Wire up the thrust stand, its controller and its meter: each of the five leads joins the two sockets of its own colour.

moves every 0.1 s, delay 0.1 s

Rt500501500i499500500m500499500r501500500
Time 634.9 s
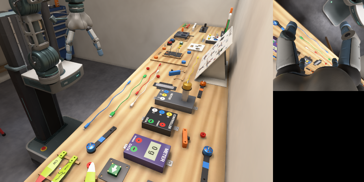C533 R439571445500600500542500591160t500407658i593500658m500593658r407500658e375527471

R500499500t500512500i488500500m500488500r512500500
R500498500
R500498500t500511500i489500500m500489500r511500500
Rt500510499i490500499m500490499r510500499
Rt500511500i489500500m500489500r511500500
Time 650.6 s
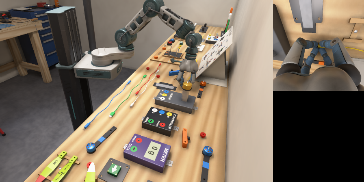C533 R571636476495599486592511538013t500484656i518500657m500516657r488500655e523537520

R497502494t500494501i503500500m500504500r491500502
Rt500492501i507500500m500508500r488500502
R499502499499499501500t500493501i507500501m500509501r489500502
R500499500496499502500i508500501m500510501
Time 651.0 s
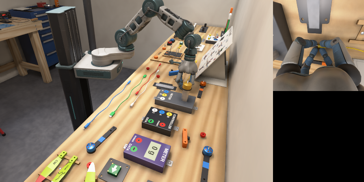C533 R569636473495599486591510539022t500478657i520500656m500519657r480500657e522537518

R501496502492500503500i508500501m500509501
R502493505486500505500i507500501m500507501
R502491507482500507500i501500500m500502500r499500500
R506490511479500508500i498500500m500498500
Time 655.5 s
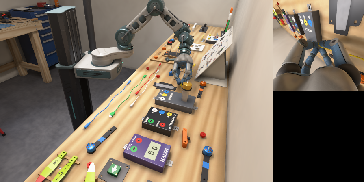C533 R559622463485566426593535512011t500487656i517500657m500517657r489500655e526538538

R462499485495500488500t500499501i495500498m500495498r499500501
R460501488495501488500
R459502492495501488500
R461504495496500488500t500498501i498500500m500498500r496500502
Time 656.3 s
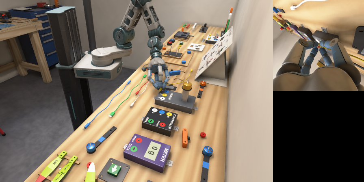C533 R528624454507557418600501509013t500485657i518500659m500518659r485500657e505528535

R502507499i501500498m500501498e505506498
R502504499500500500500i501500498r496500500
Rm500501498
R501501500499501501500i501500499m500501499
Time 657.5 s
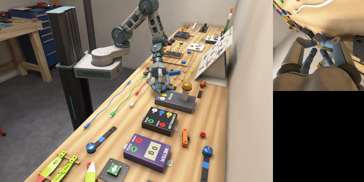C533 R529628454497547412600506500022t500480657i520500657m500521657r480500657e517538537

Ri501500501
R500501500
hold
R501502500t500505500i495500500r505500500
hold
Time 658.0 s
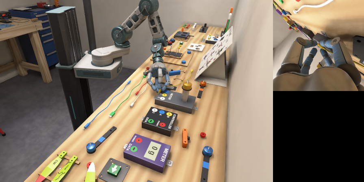C533 R529628454497547412600507500021t500481657i520500658m500521658r481500657e517538537

Ri495500500
Rm500498499
Rt500502499i494500497m500493497r504500498
Rt500505497i490500494m500488494r508500495
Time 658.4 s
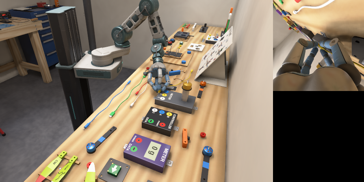C533 R529628454496547412600507499017t500485657i518500658m500521658r485500657e517538537

Rt500507495i486500492m500484492r512500493
Rt500506497m500485493r509500495
Rt500502499i490500495m500490496r503500498
Rt500498502i496500499m500496499r497500502
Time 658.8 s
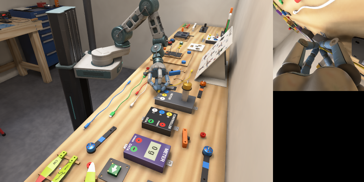C533 R529628454496547412600507499011t500489655i517500657m500519657r490500654e517538537

Ri496500498
Rt500498501r498500501
Rt500501499i493500497m500493497r502500499
Rt500504497i488500494m500488494r507500496
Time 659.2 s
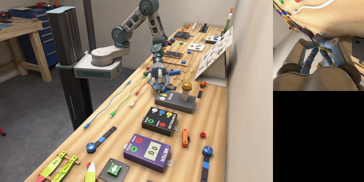C533 R529628454496547412600507499014t500487656i517500657m500520658r488500656e517538537

Rt500506497i486500493m500485493r509500495
hold
Rt500499501i495500498m500495498r498500501
Rt500498501i496500498m500496498r497500501
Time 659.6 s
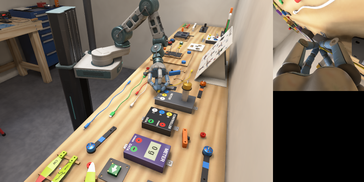C533 R529628454496547412600507499010t500489655i517500657m500518657r490500654e517538537

Rt500497501r497500501
Rt500499500m500495498
Rt500503499i491500496m500490496r504500498
Rt500506497i486500493m500486493r509500495
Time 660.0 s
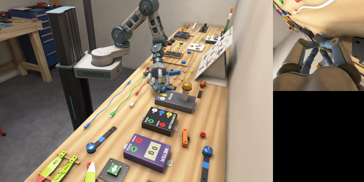C533 R529628454496547412600507499014t500486656i517500657m500520657r487500655e517538537

Rt500506497m500486493
Rt500502498i490500495m500490495r504500498
Rt500498501i496500498m500496499r497500502
Rt500497501
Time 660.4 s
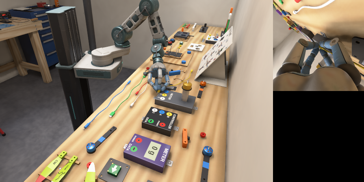C533 R529628454496547412600507499012t500488655i517500657m500519657r490500654e517538537

hold
Rt500501500i493500497m500493497r501500499
Rt500505498i488500494m500488494r507500496
Rt500506497i486500493m500486493r509500495
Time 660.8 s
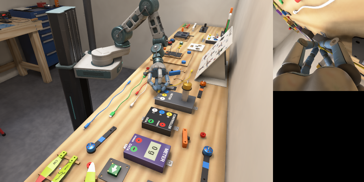C533 R529628454496547412600507499013t500487656i517500657m500519657r489500655e517538537

Rm500486493
Rt500499501i495500498m500495498r498500501
Rt500497501i496500498m500496498r496500501
hold
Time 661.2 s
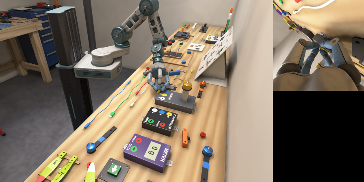C533 R529628454496547412600507499012t500488655i517500657m500519657r490500654e517538537

Rr498500501
Rt500503499i491500496m500491496r505500499
Rt500507497i486500493m500486493r510500496
hold
Rt500502499i490500495m500490495r503500498
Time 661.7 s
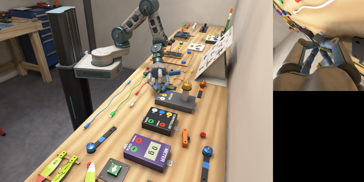C533 R529628454496547412600507499012t500488655i517500657m500519657r490500655e517538537

Rt500497501i496500498m500496498r497500501
Rr496500501
Rm500496499
Rt500501499i493500497m500493497r501500499
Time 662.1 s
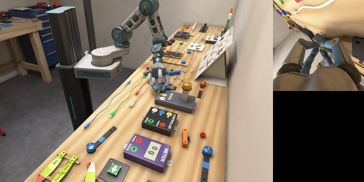C533 R529628454496547412600507499014t500487656i517500657m500519657r488500655e517538537

Rt500505498i488500495m500488495r507500497
Rt500506497i486500493m500486493r510500495
Rr508500496
Rt500498501i495500498m500495498r498500501
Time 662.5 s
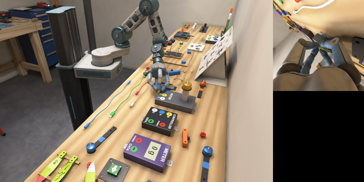C533 R529628454496547412600507499011t500489655i517500657m500518657r490500654e517538537

Rt500497502m500496499r497500502
Ri496500498
Rt500501500i493500497m500493497r501500500
Rt500505497i488500494m500488494r507500496
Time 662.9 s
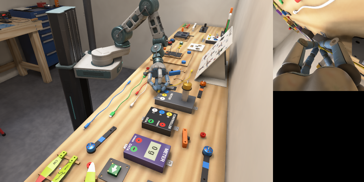C533 R529628454496547412600507499015t500486656i517500657m500520658r488500656e517538537

Rt500506497i486500493m500486493r509500495
hold
Rt500499501i495500498m500495498r498500501
Rt500497501i496500498m500496498r497500501
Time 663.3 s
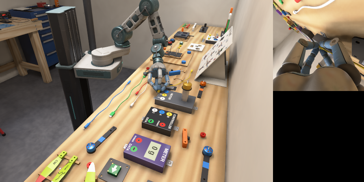C533 R529628454496547412600507499011t500489655i517500657m500518657r491500654e517538537

R500496500r497500501
R499493501500500499500
R496487500501500497500t500503499i490500496m500491496r504500498
R495482498503501493500t500507497i485500493m500486493r509500495
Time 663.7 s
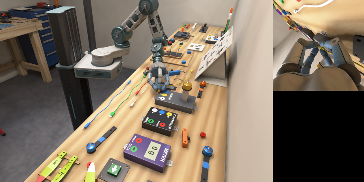C533 R529627454497547412600506500014t500486656i518500657m500519657r488500655e516537537

R497476491507503483500i486500493
R499473483512505474500t500502499i490500495m500490495r503500498
R501476474516506470500t500498501i496500498m500496498r497500501
R503482467518507468500t500497501r497500501
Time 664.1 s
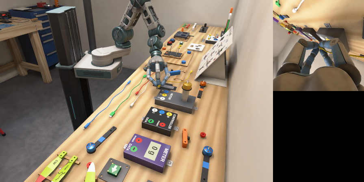C533 R528617451505555417598483495011t500489655i516500657m500519657r490500654e501526538

R505488462519508468500r497500502
R505492460521509469500t500501500i494500497m500493497r501500500
R504495458523510470500t500505498i489500495m500488495r507500497
R504498458525511472500t500506497i486500493m500486493r510500495
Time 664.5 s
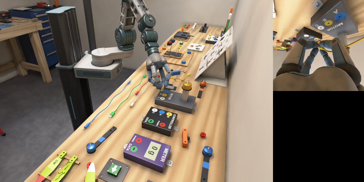C533 R531612436525570433579445472014t500486656i517500657m500520657r487500655e490520529

R504501458527512474500r508500496
R504503459528512476500t500499501i495500498m500495498r499500501
R504507460529513478500t500497501i497500498m500496498r497500501
R503512463528513481500r497500501
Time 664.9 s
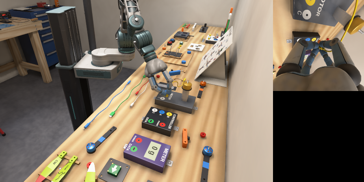C533 R533612419543578455547438437011t500489655i516500657m500519657r490500654e488523506

R502517473523510486500i496500498m500495498
R501518484515506490500t500503499i491500496m500491496r504500498
R501514494507503495500t500507497i486500493m500486493r509500495
R500509498t500506497
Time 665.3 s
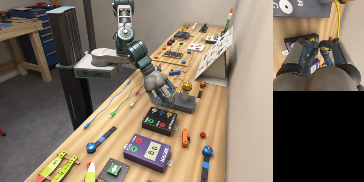C533 R534619407555579475523456413013t500487655i517500657m500519657r489500655e484531481

Ri487500494m500486494
hold
R500501500
Rr506500497
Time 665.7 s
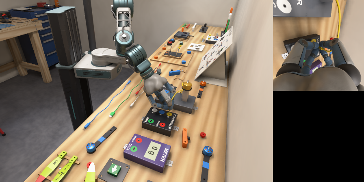C533 R534620407556579475522457413011t500489655i516500657m500519657r490500654e484531480

hold
hold
hold
hold
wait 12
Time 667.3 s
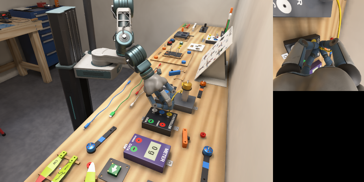C533 R535621407556579475522457413011t500489655i516500657m500519657r490500654e484531480

hold
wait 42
R500502501503503499500
R501504502505506499500
R501506502506507499500
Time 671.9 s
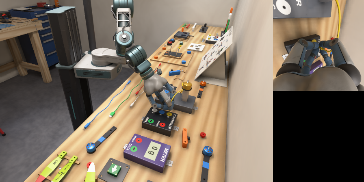C533 R535622408555580475518460410011t500489655i516500657m500519657r490500654e484532480

R501507503506507499500
R500506501504505499500
R501505500
R500504500
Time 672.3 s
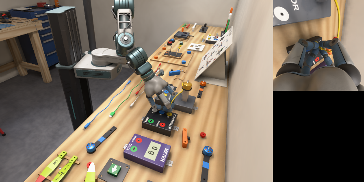C533 R535624408555580476511465407011t500489655i516500657m500519657r490500654e484532479

R500504501r506500497
R500504501
hold
hold
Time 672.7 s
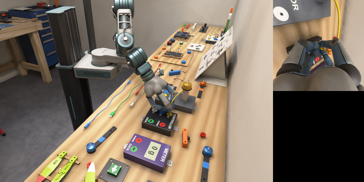C533 R535624408555580476511464407011t500489655i516500657m500519657r490500654e484532479

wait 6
Rt500499501i494500497m500493497r500500501
Rt500497502i497500499m500496499r497500502
Rm500496498
Ri496500498
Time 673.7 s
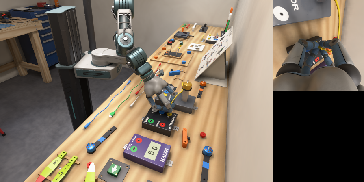C533 R535624408555580476511464407013t500487656i517500657m500519657r489500655e484532479

R500502500t500503499i491500496m500490496r504500498
Rt500507496i486500493m500486493r510500495
hold
Rt500505497
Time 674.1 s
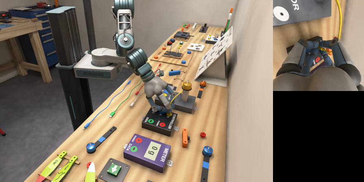C533 R535625408555580476511465407009t500490655i516500657m500518657r489500655e484532479

Rm500487494
R500500500
R500498500
R501496500
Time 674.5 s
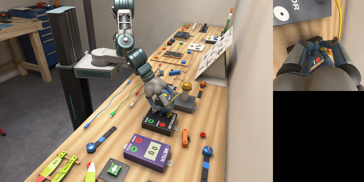C533 R535624408555580476511465407008t500491654i516500657m500518657r490500655e484532479

R501495500
R500496500
R500497500
hold
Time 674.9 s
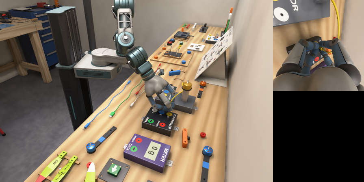C533 R535623408555580476511465407008t500491654i516500657m500518657r490500655e484532480

hold
hold
R500501500500500502500
R500503501500500503500
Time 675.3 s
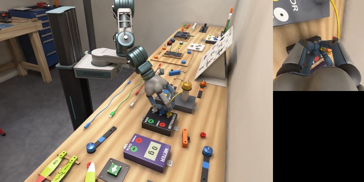C533 R535623408554581476512465407008t500491654i516500657m500518657r490500655e485532480

R500504501501499503500
R500505501501499503500
R500505500
R500504500500500501500
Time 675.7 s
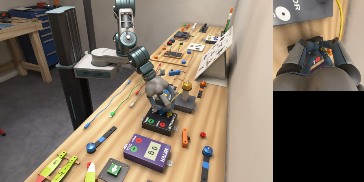C533 R535625408551583477514466407008t500491654i516500657m500518657r490500655e486532480

R499504500t500502499
R500505500
hold
hold
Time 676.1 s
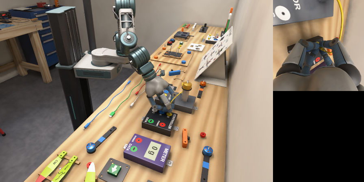C533 R535625408551583477514466407008t500491654i516500657m500518657r490500654e486532479

R500504500
R500502500
R500500500
R500499500
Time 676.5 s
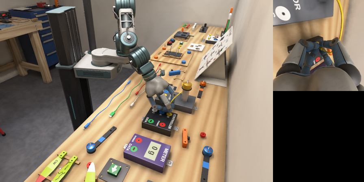C533 R535625408551583477514466407008t500491654i516500657m500518657r490500655e486532480

R500498500
R500497500
hold
hold
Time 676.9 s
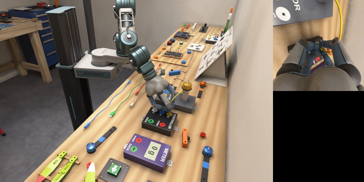C533 R535624409550583478514466407008t500491654i516500657m500518657r490500655e486532480

hold
R500500499
R501500498501501501500
R501501497501501502500
R501502497501500502500
R501503499
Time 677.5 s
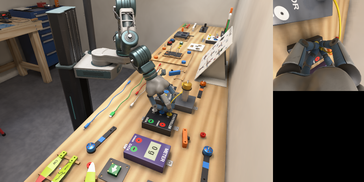C533 R535624408549584478513468406008t500491654i516500657m500518657r490500655e486532479

R500504499
R500504500
hold
hold
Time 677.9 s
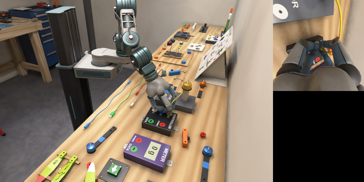C533 R535625407548585478514468406008t500490654i516500657m500518657r490500655e487533478

hold
Rt500510494i475500485m500476486r519500488
Rt500520486i462500471m500462472r532500474
Rt500524482i456500463m500456464r538500466
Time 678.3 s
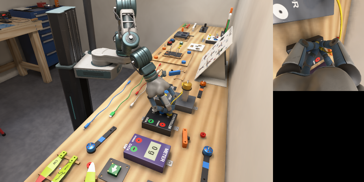C533 R535625407548585478514468406007t500491654i516500657m500517657r490500655e487533478

R500501500
R500503500m500457464
R500505500
R501507500
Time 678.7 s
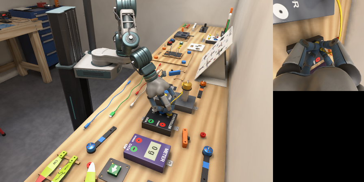C533 R535626407548585478514468406004t500493652i514500656m500516656r491500654e487533478

R501509500
R500511500
R500512500
hold
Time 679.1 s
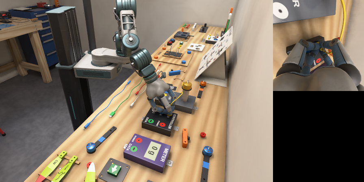C533 R535628407549585478514467407005t500493652i514500656m500516656r491500654e487534477

R501508500
R500506500
R500504500
R500503500
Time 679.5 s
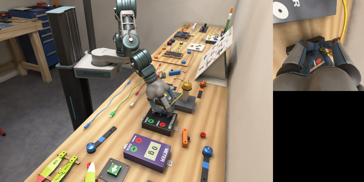C533 R535628407549585478514468407005t500493652i514500656m500516656r491500654e487534477

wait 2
Rt500519486i461500468m500460468r534500471
R500503500t500508495i476500484m500475484r519500487
Rt500493503i497500498m500495498r498500500
Rt500488505i505500501m500504501r489500503
Rt500488505i506500501
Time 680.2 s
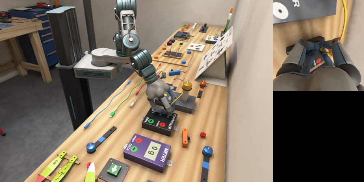C533 R535628407548585478514468406006t500491653i515500657m500517657r491500654e487534477

Rt500490504m500503501r488500505
R500503500t500489504i503500500r487500505
R500503501t500488504i501500500r487500505
R499502501t500488505i499500500r486500506
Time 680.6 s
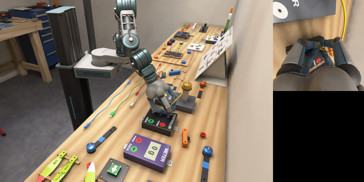C533 R535627407549585478514468406015t500486655i521500657m500520658r487500654e487534477

R499501501t500489505m500499500r486500506
R498499501t500489504r486500505
R498496501r486500505
R498494501t500504501i495500500m500494500r501500502
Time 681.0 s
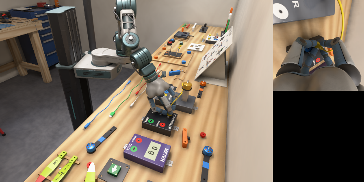C533 R535626407548585478514468406024t500477658i520500657m500520658r480500658e486533479

R498494500t500508499r506500500
R498494500t500510498i495500500m500497499r510500498
Rt500509496i491500496m500489495r513500494
Rt500519489i473500484m500472483r528500483
